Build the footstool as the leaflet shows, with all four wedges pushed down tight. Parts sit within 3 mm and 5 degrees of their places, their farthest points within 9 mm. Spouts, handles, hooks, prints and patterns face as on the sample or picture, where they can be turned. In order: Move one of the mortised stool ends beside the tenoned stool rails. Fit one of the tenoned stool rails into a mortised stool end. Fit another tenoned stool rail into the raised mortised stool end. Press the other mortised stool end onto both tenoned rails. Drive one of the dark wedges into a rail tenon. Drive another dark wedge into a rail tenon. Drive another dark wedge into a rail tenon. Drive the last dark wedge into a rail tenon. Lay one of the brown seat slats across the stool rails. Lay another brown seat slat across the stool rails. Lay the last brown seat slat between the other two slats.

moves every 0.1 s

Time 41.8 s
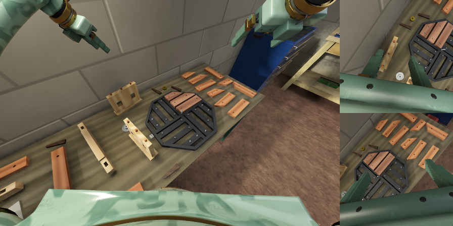C553 R565536348502579561600500496110e620516276 L430555378526587542585501447052e387534295

L497553504499507501500
L496554504499507500500
L496553503499506500500
L497553504499506501500
L497553504498507501500
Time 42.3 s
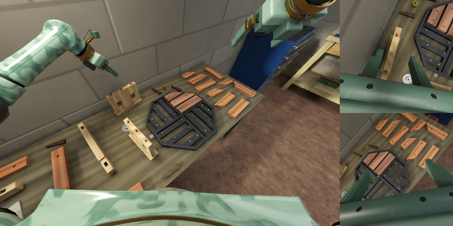C553 R565536348502579561600500496110e620516276 L428585381530588536577500436052e387548294

L498551504498506501500
L499545503499505500500
L499537502500504500500
L499524501
L501513501
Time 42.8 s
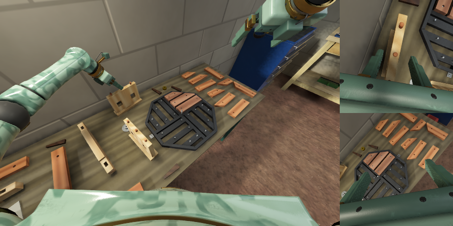C553 R565536348502579561600500496110e620516276 L428605382532589533572500431052e391558294

L501505500
hold
hold
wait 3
L500498500
hold
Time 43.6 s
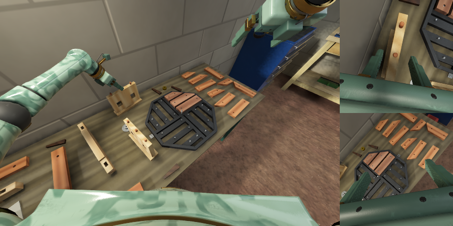C553 R565536348502579561600500496110e620516276 L428606382532589533572500431052e392558294

hold
hold
L501503500
L501506500
L501512501499500500500
L501518502
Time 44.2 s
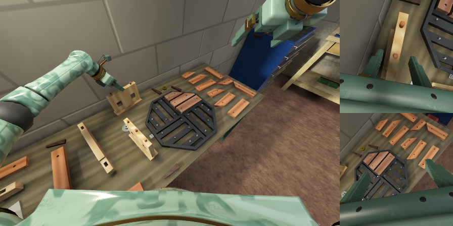C553 R565536348502579561600500496110e620516276 L428608383532589533572499431052e393559295

L503523502
L503524502
L502524503
L502522502
L502518502
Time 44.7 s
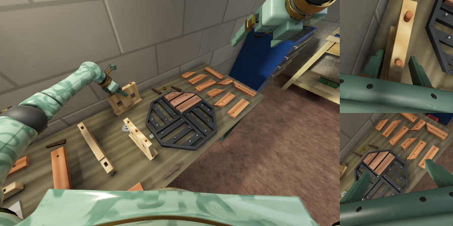C553 R565536348502579561600500496110e620516276 L430621384532589532572499431052e398564296

L501514501
L501509500
L501504500
hold
hold
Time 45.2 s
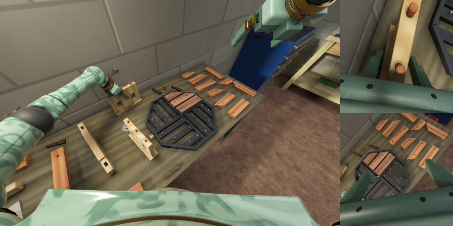C553 R565536348502579561600500496110e620516276 L430626385532589532572499431052e400566296

L500499500500500500460
L500500500500500500460
L500500499500500500460
L500500499500500500490
L500499499500500500490
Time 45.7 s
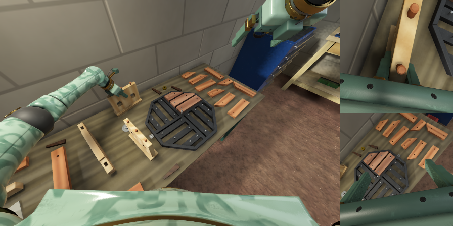C553 R565536348502579561600500496110e620516276 L430626385532589532572500431022e400566296

L500499499500500500490
hold
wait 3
R501505500500499500500 L500493500
R502513502500497500500 L500485499
R505526503500495500500 L500470498
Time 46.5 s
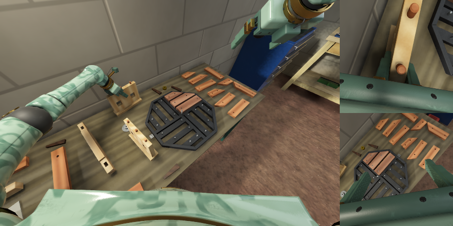C553 R566539348501579561600500498110e621518275 L430624384531589532572499431022e399565296

R507537504500493500500 L500456496e484481498
R508544505500492500500 L500448494e482477498
R508549507500491500494 L500445492
R508551507500490500500 L500444491
R509550507500490500479 L500443491
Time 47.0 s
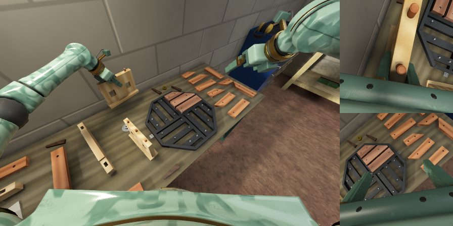C553 R570563352492580560599499514104e626532271 L430598381531590532572499431022e391554295

R509549506499491500500 L501444491
R508550506499491500485 L501445491
R508551507500491501500 L500444491
R509550507500491501485 L500444491
R509550507500490500500e499515498 L500444491
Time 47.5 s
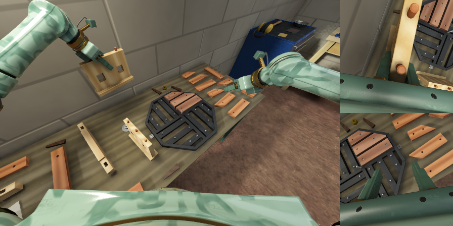C553 R574591356482581556595500531059e627544267 L430570376531590532572499431022e387542295

R509550507500490500497e497514501 L501444490
R508546506500492500500 L500448491
R508541505500493500500 L500454493
R505530504500494500500 L501465494
R503517502500497500500 L501478496
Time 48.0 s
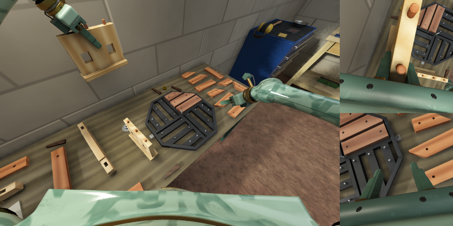C553 R578615360474581552589500545056e625551268 L430546373531589532572499431022e388530296

R502507501500499500500 L500488498
R500501500
hold
hold
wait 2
L500498498
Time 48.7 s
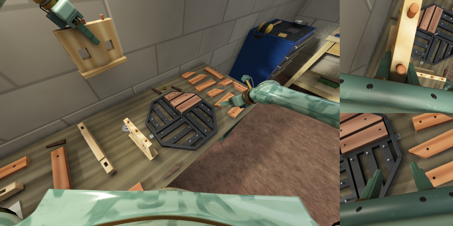C553 R579617360473581552589500546056e624552269 L430543372532589532572499431022e388529296

L500498497
hold
hold
hold
B500501502
B500502509
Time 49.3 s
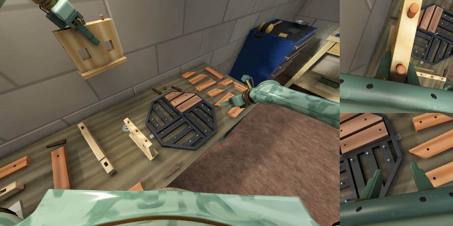C553 R579617360473581552589500546056e624552268 L430544372532589532572499431022e388529296

B499504520
B498507531
B497510540
B496512549
B495513557
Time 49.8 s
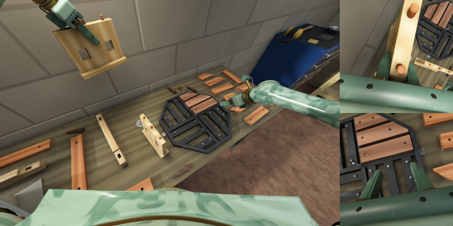C553 R579617360473581552589500546056e626552266 L430544372532589532572499431022e390529298

B495514564
B494516570
R500499499 B494517575
B493517578
B493518580
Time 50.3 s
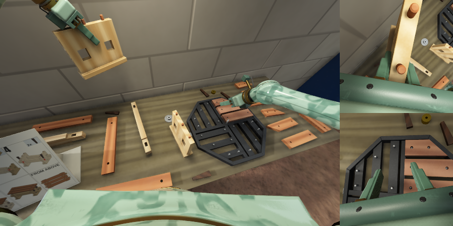C553 R579617360473581552589500546056e627552265 L430544372532589532572499431022e391529299

L501497498 B493518579
B494517578
B494517575
B494516571
B494515566
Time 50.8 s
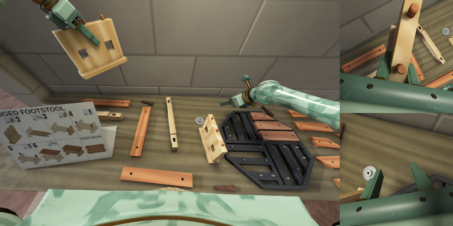C553 R579617360473581552589500546056e627552266 L430544372532589532572499431022e391529298

B495513559
B496512552
B497510543
B498508534
B499505523
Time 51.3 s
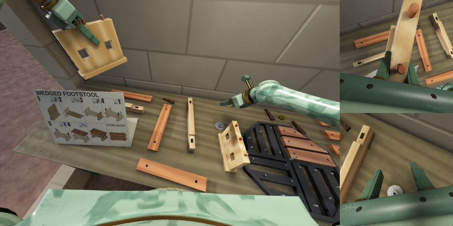C553 R579617360473581552589500546056e626552268 L430544372532589532572499431022e389529297

B499503513
B500501506
B501502508
B502504518
B504506529
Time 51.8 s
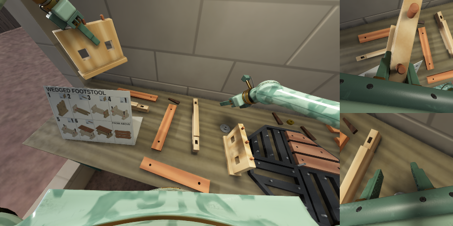C553 R579617360473581552589500546056e625552267 L430543372532589532572499431022e389529297

B505508540
B506510549
B506511556
B507513563
B508514569
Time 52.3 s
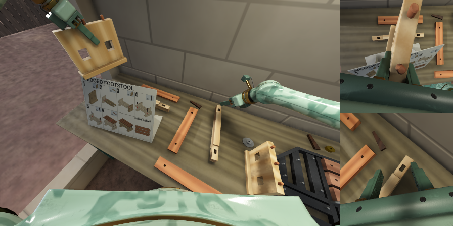C553 R579617360473581552589500546056e626552265 L430543372532589532572499431022e390529298

B509515574
B509516578
B509517580
B509517579
B509516578
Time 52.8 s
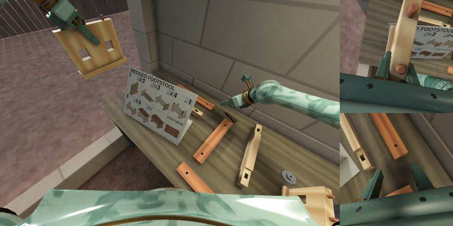C553 R579617360473581552589500546056e627552264 L430544372532589532572499431022e391529298

B509516576
B509515573
B508514566
B507512560
B506511553
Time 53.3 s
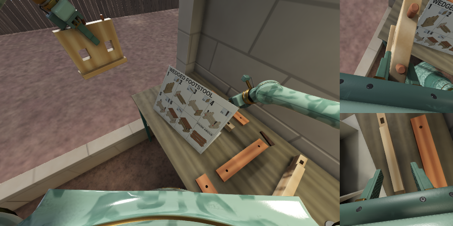C553 R579617360473581552589500546056e626552266 L430544372532589532572499431022e390529297

B505509545
B504507535
B503505525
B502503515
hold
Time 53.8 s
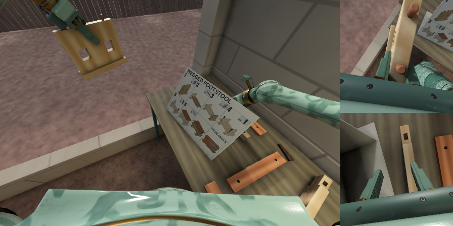C553 R579617360473581552589500546056e625552268 L430544372532589532572499431022e388529296

hold
hold
hold
hold
R504503498500501500500
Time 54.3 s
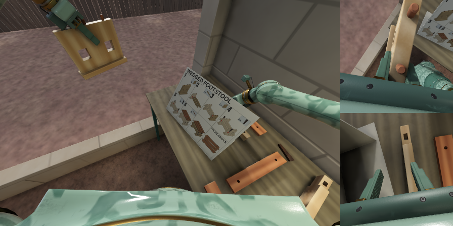C553 R579617360473581552589500546056e625552269 L430544372532589532572499431022e388529296

R509508497
R516517496500503500500
R520523495500504500500
R518525495500503500500
R513524497500503500500
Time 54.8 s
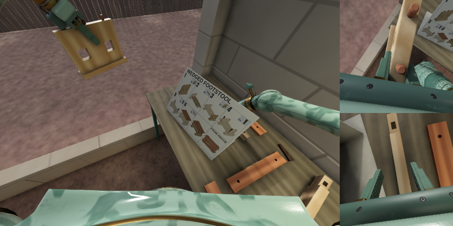C553 R588628358476581553591500541056e625555266 L430544372532589532572499431022e388529296

R508518499
R503510500
hold
hold
hold
hold
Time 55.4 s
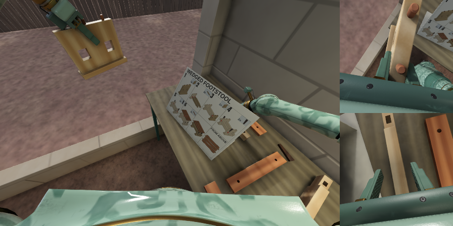C553 R589632358477581553592500540056e624557267 L430544372532589532572499431022e388529296

R500503500
R499509501
R498516502
R498521503
R498521503
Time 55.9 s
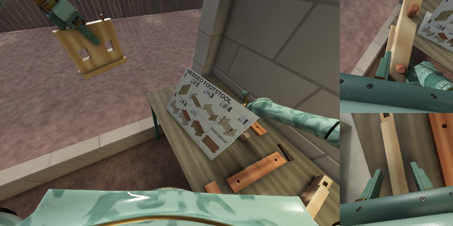C553 R588640359477581553592500540056e622561269 L430544372532589532572499431022e388529296

R498518503
R499512502
R500506501
hold
R500500499
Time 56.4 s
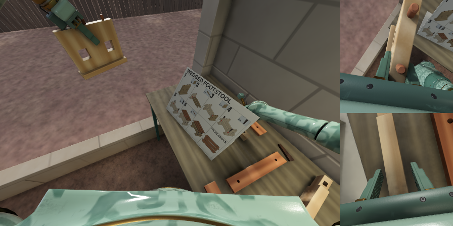C553 R588644360477581553592500540056e619564271 L430544372532589532572499431022e388529296

R500499499501500500460
R500499499501500500460
R500499499500500500460
hold
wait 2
R500494499
